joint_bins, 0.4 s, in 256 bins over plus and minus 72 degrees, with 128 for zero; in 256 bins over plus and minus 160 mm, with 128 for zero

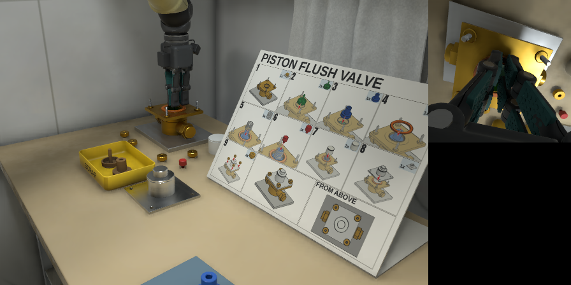R joints 113 -17 34 55 -28 -62 42, 871 234 101, 0 0 -100, 1 -100 0, 7. Torso joints 597. Camera 332 -757 437, 51 77 -38, 83 -55 0

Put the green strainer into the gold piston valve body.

128 128 128 128 128 128 128 45 128
